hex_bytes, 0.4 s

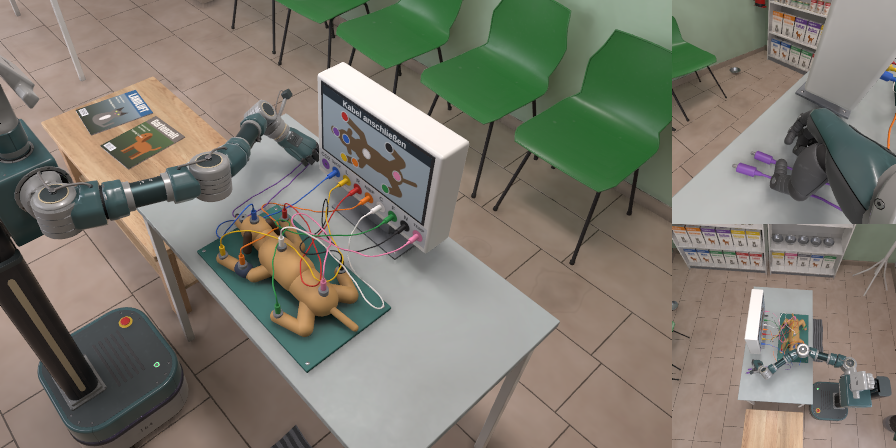R -64 1175 1360, 27 89 38, 82 -1 -57, 13, tips 17 28 106, 17 67 108, 6 44 74, -10 40 66, -22 40 59. Base. Camera 1209, 0 74 67, 100 0 0

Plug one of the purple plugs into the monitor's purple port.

8897F796F800800800DCE800800800800800800800800800800800800800800800800800800
